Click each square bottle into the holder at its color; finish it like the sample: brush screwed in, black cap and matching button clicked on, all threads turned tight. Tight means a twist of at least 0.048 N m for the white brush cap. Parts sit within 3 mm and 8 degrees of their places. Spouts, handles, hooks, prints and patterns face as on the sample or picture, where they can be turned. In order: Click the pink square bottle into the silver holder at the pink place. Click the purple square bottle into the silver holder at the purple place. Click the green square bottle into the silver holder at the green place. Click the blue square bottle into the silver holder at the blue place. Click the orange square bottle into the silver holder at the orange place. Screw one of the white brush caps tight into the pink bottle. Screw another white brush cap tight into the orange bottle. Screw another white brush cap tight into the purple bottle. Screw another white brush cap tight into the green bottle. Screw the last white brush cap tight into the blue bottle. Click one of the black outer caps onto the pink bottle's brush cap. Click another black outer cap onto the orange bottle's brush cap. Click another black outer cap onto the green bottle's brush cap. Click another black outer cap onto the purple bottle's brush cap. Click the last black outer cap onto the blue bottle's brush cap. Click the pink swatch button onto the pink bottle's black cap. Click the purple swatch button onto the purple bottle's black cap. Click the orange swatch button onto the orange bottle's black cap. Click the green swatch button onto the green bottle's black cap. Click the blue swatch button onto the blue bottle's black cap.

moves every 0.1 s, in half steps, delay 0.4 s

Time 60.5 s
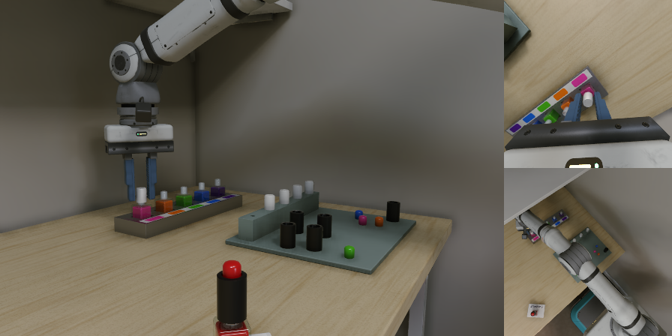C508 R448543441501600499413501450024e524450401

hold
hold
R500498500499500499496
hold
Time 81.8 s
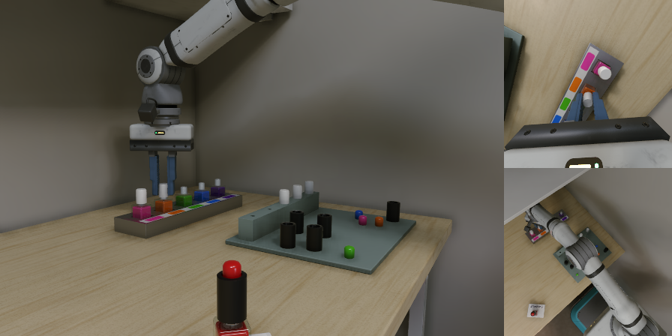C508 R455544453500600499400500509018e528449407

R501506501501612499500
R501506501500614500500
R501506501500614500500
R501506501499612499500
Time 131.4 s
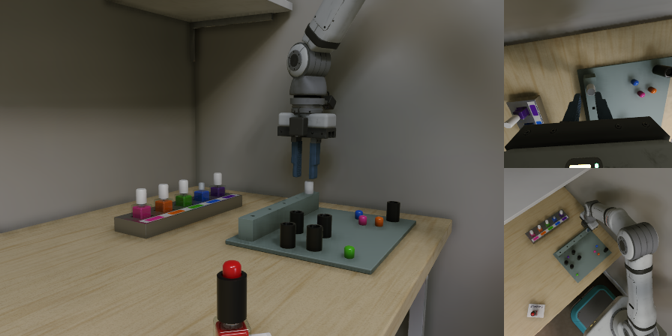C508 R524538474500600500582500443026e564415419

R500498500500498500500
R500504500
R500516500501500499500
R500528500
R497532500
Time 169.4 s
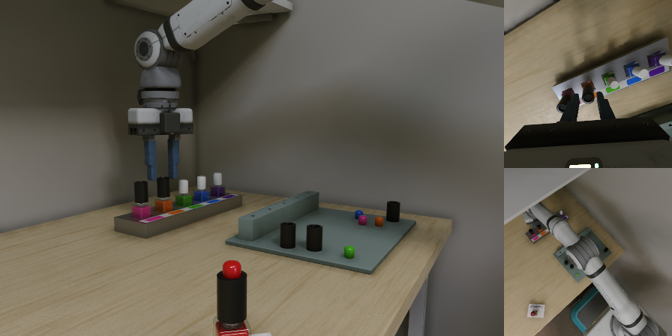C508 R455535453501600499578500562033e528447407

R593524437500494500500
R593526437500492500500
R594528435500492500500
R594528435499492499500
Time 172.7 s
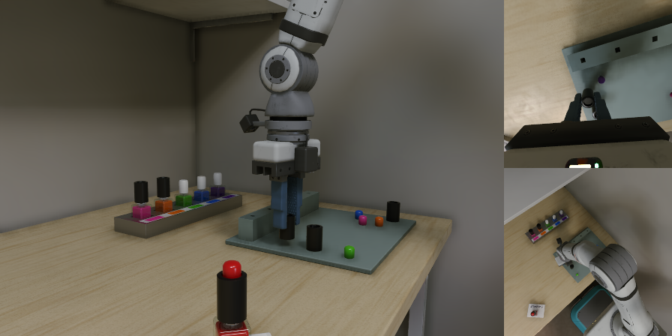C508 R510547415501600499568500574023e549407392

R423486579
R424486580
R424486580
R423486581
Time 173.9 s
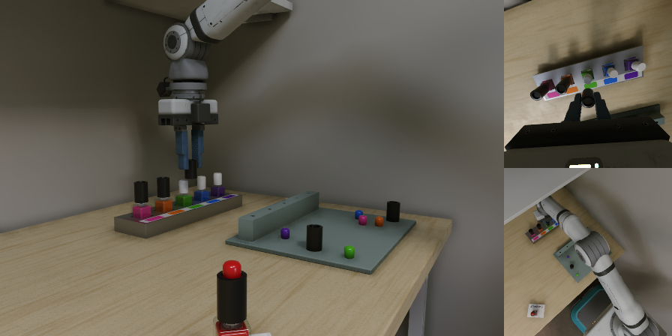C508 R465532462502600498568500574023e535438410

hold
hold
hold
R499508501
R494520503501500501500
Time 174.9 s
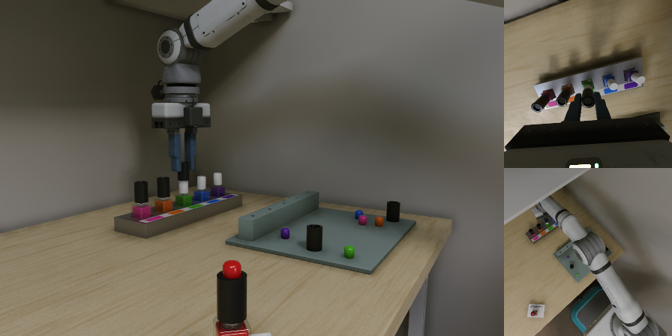C508 R462534465501600499568500574023e533446412

R503528497
R503530497
hold
hold
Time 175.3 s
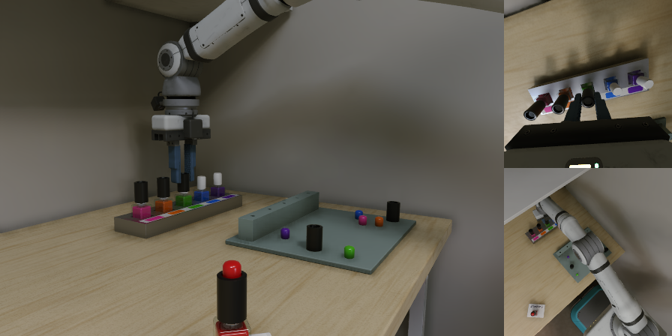C508 R462539465501600499568500574023e532449413

R501520499
R500512500
R500504500
R497496500
R497494500
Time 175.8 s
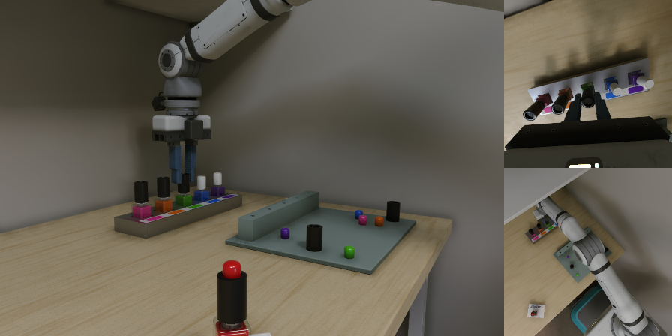C508 R463540465500600500568500574023e532449413

hold
hold
R500498500500500500500
hold
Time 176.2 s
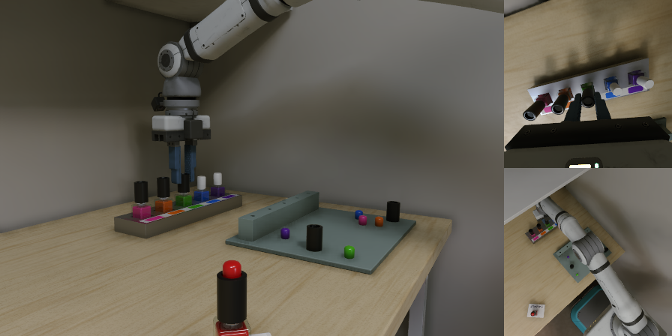C508 R462540465501600499568500574023e532449413

hold
hold
R500498500500500500510
R500498500500500500509
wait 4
R501494499
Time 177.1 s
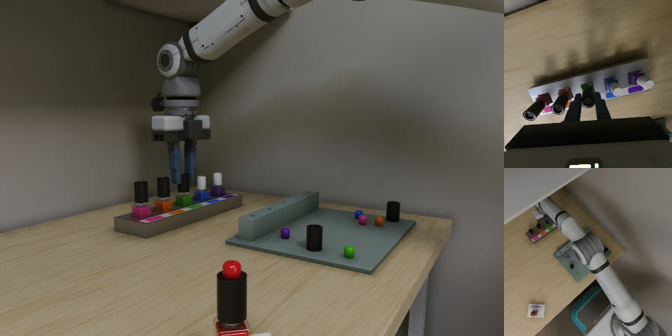C508 R462540465501600499568500574025e532449413

R500478500
R504464496
R519462482
R539474465
R561492445
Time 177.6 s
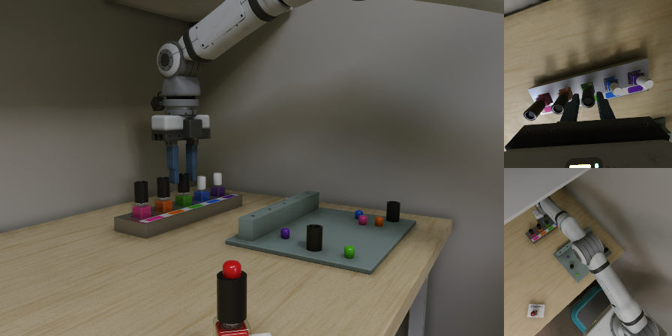C508 R462539465502600499568500574032e532449413

R574508430
R581516426500500500500
R583520424500500500500
R583520424
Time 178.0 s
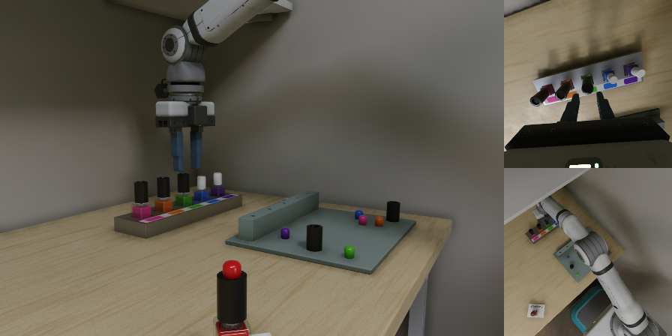C508 R466533462501600499568500574032e535438410

R581520426
R583520427
R583520427
R581518426
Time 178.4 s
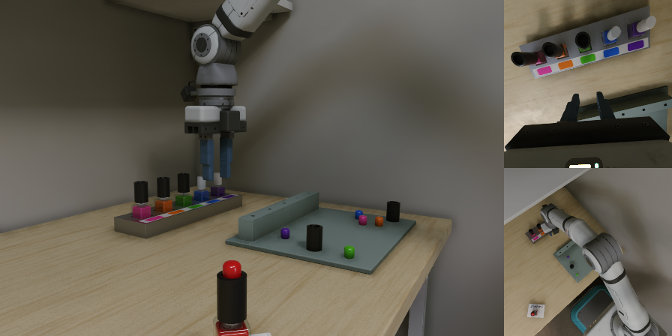C508 R483535446501600500568500574032e543420403

R581518426500500500500
R579518428
R569516436
R550512453
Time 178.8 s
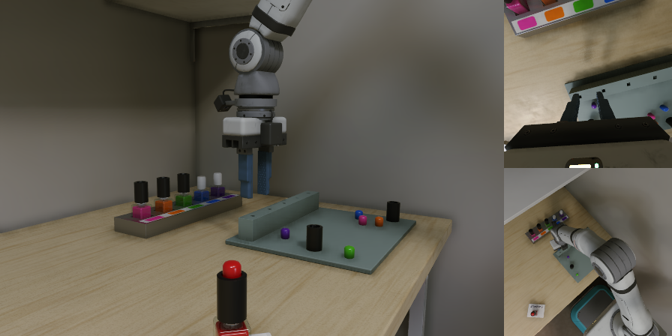C508 R500540430501600500568500574032e549409396

R532508472
R514504488
hold
hold
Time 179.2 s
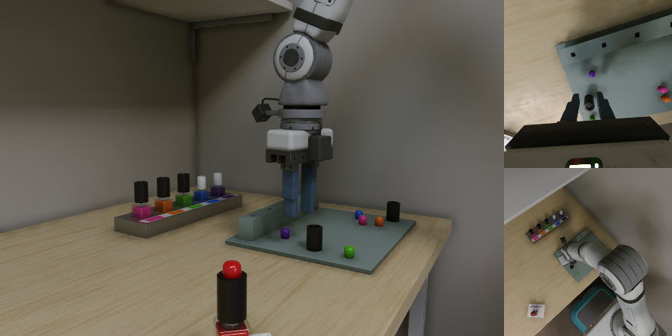C508 R517543415500600500568500574032e554402391

R499512501
R499522501
R499528501
R500526500
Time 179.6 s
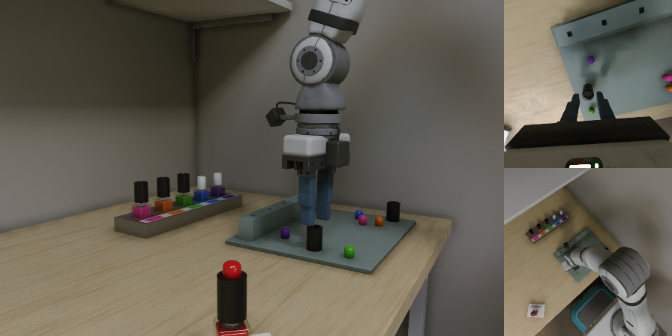C508 R521544411500600500568500574032e555401389

R500516500
hold
hold
R500498500500500500468
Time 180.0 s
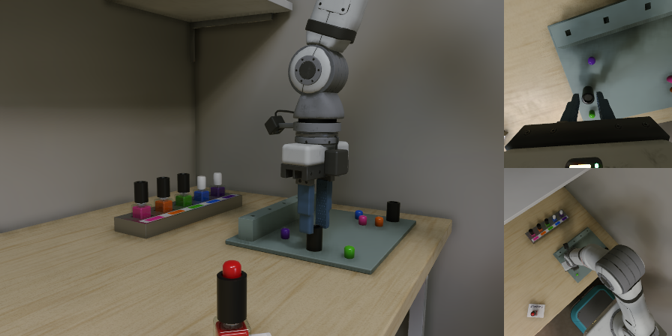C508 R521548411501600500568500574032e552404391

hold
hold
hold
hold
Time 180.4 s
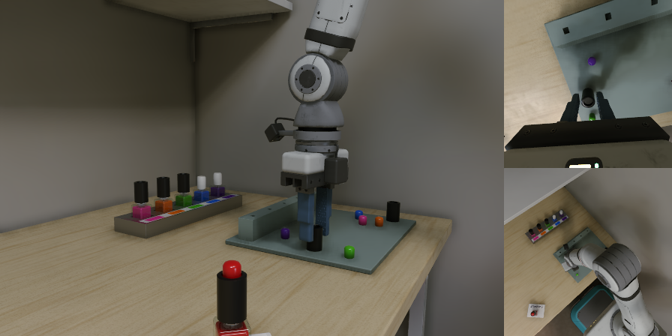C508 R521550411501600500568500574032e551405392

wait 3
R500484500
R499468501
R496458510
R487460526
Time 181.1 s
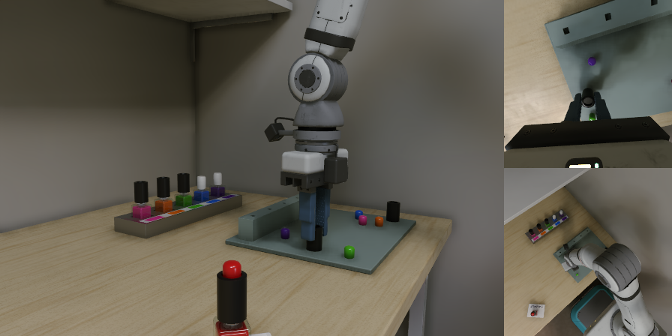C508 R521550411501600500568500574023e551405392

R472468553
R457476578
R449484592
R446488595
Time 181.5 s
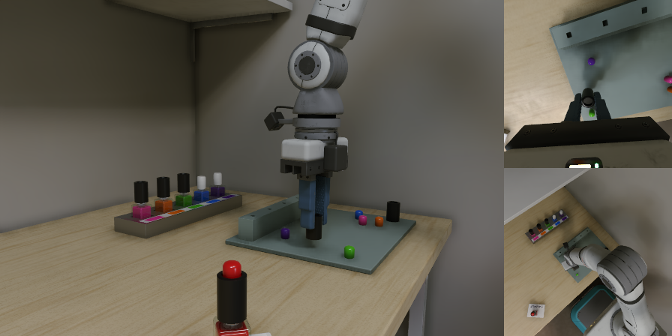C508 R520545412501600500568500574023e554402390

R446488595500500500500
R449486595
R449486595
R447486593
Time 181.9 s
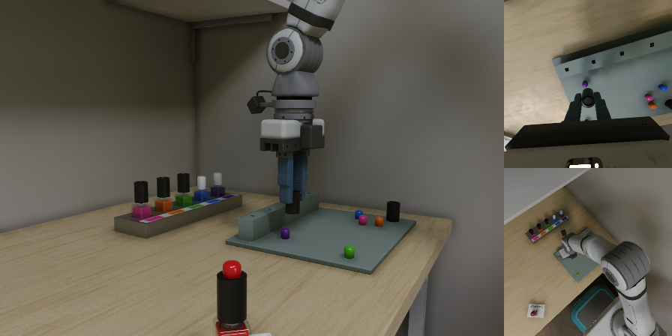C508 R512539427501600499568500574023e555404395

R446488595
R448488596
R449486595
R447486593
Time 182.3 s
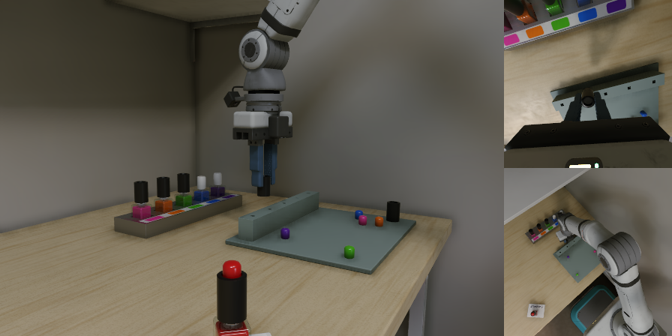C508 R501537448501600499568500574023e551413404

R446488592
R450488588
R464490568
R477492542
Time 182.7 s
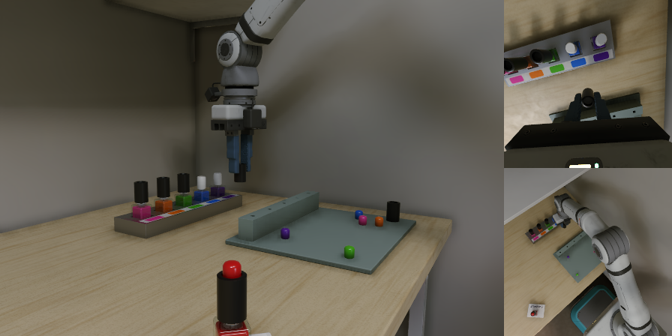C508 R491534466501600499568500574023e546426414

R488494519
hold
hold
hold
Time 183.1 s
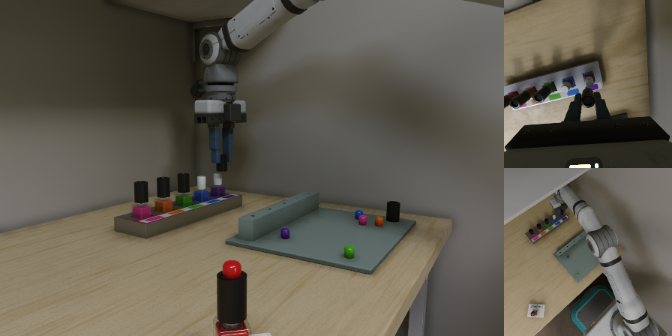C508 R480532486502600498568500574023e542446423

hold
R499510501
R497520503
R496528502
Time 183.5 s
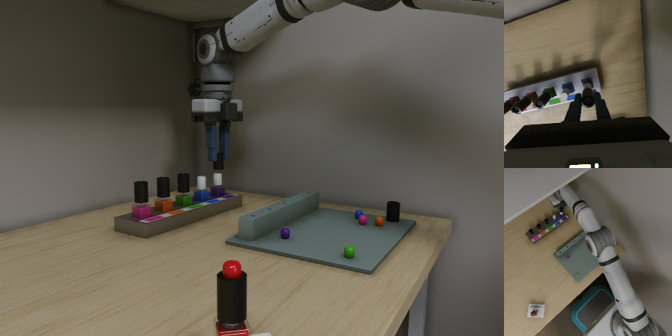C508 R478531488501600499568500574023e541450424

R497530500
R500532500
R500530500
R501528499
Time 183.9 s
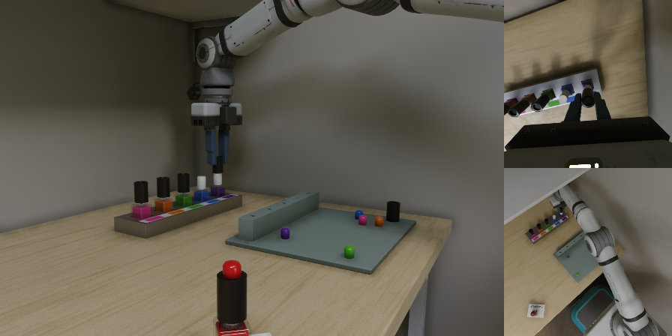C508 R478534489501600499568500574023e541452424

R503528497
R503528497
hold
hold
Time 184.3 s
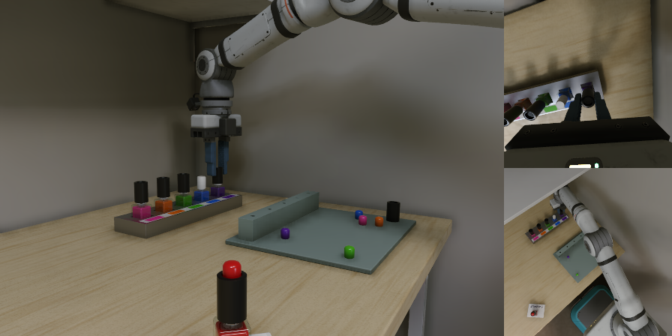C508 R478540489501600499568500574023e540456425

R501520499
R500512500
R500504500
R499496501
hold
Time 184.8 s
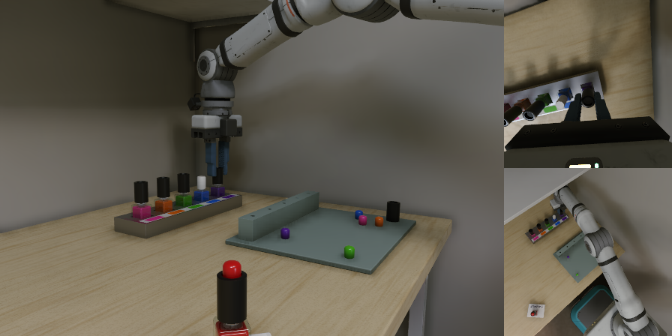C508 R478540489500600500568500574023e540455425

hold
R500500500
hold
hold
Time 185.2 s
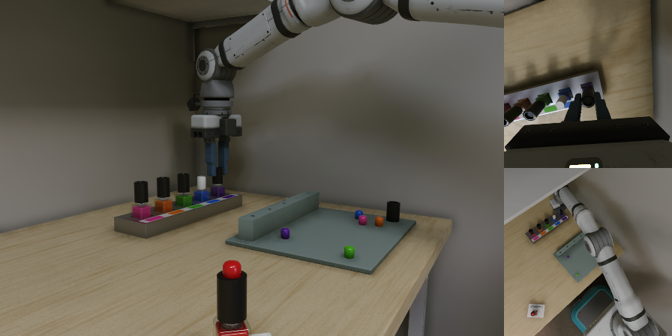C508 R478540489501600499568500574023e540456425

hold
hold
hold
hold
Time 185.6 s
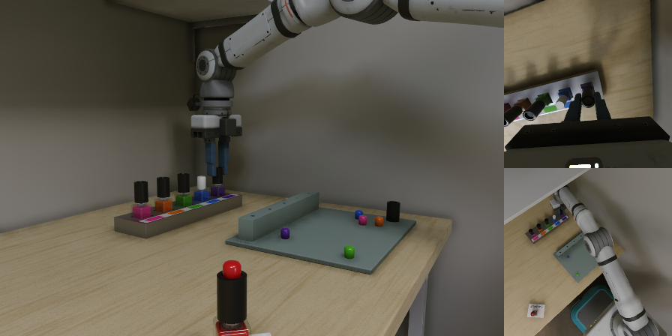C508 R478540489501600500568500574023e540455425

hold
R500500500500500500510
R500500500500500500509
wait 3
R500488500
R500468500
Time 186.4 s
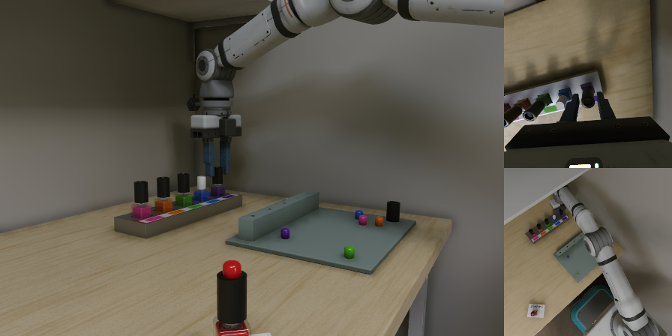C508 R478540489501600500568499574033e540455425

R508458497499500501500
R524462489
R550478482
R580496468
R601510460
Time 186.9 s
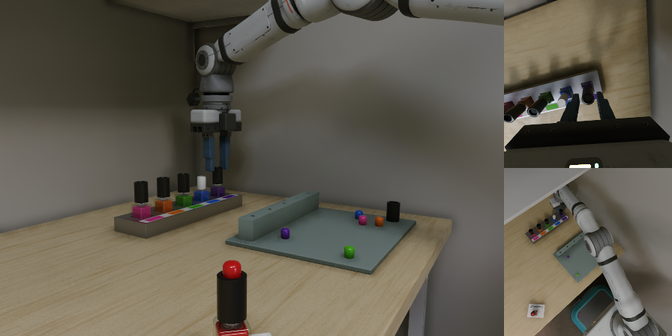C508 R478536489501600499568500574032e540454425

R608514456
R608518456
R608518456
R606518457
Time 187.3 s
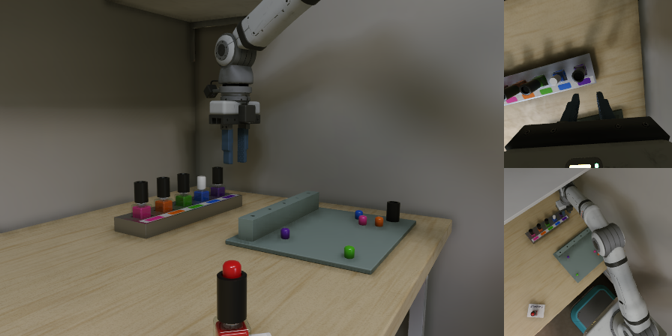C508 R488532485500600499568500574032e546437422

R606518457
R608518456
R608516456
R606516457
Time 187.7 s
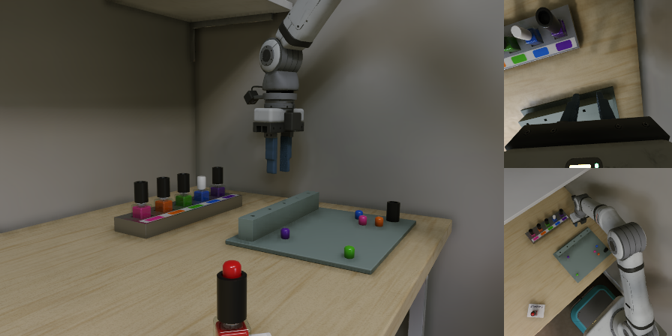C508 R513536474500600499568501574032e557420418

R606516460
R605518459
R602516459501502499500
R585512465
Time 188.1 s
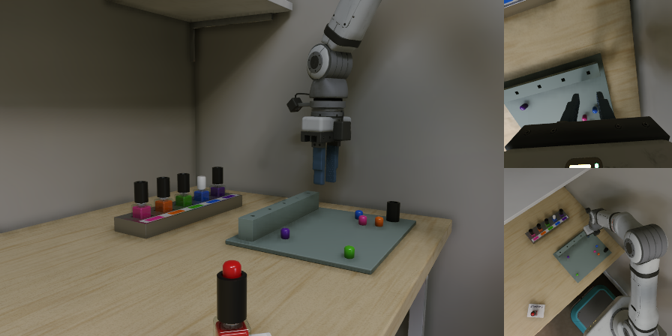C508 R536540465500600499568501574032e568410416

R560510477
R534506488
hold
hold
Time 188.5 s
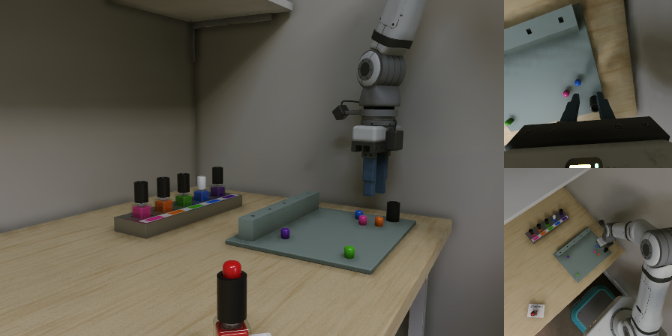C508 R559543456500600500568500573032e578404415

hold
R500502500
R500512500
R500522500
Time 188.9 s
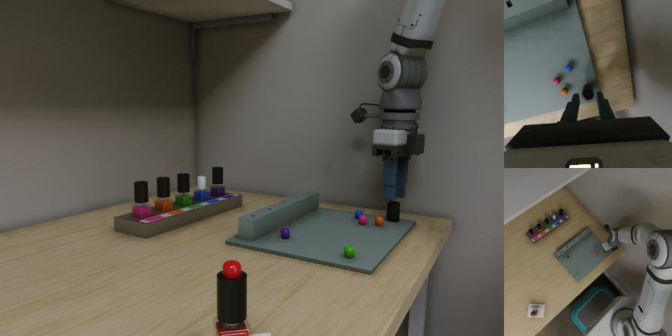C508 R565544454500600500568500573032e582402415

R499528501
R499526501500498500500
R500516500
hold
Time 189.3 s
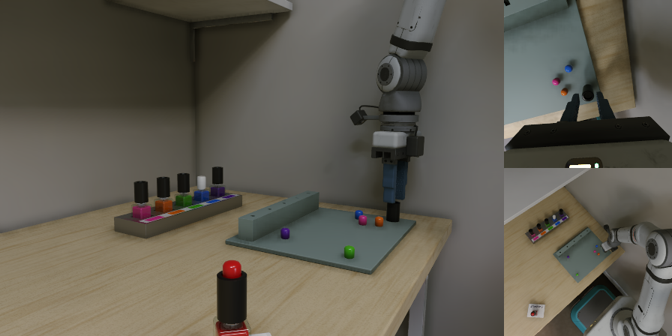C508 R565546454501600500568500573032e581403416

hold
R500500500500500500468
R500500500
hold
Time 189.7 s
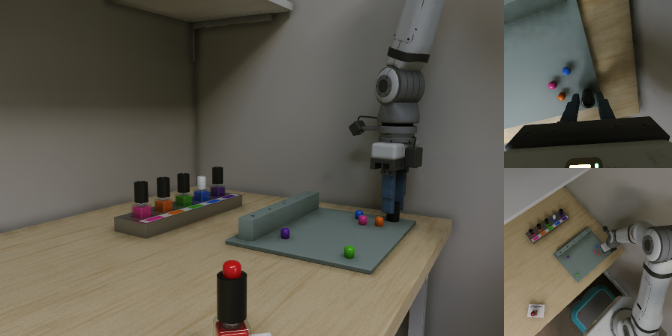C508 R564550454501600499568500574032e580406419

hold
hold
hold
hold
hold
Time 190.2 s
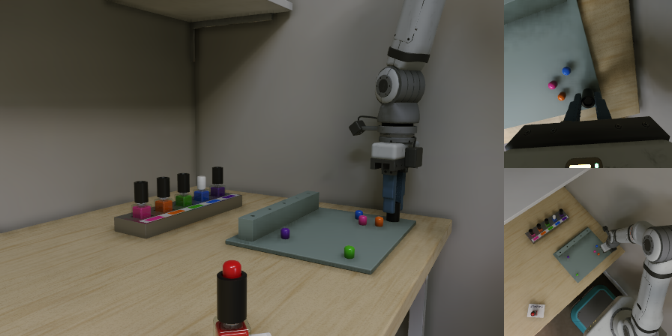C508 R564550454501600499568500574024e580406419

R494486500
R483474503
R452466507
R421468514
R400474518
R392480519
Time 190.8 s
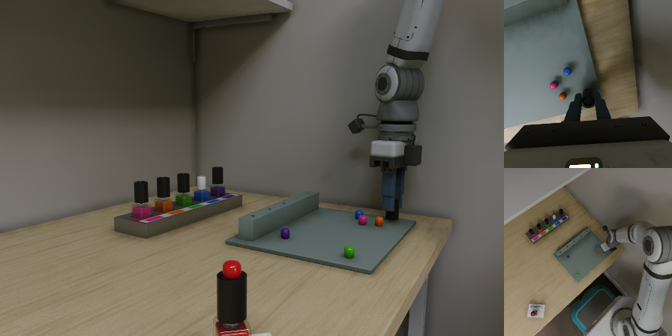C508 R564550454501600499568500574023e580406418

R390482517499500501500
R389482519
R390484520
R390482520
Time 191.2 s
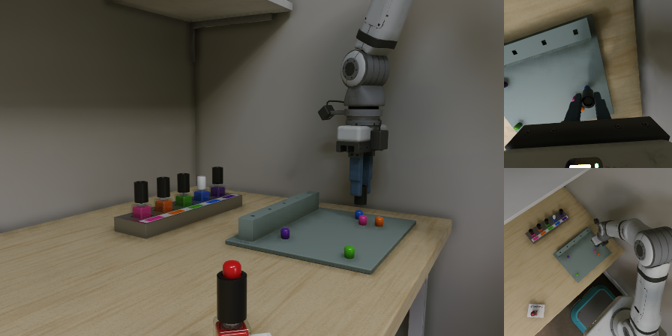C508 R546543457501600499568500574023e574405414

R392482519
R392484519
R392484519
R390482520
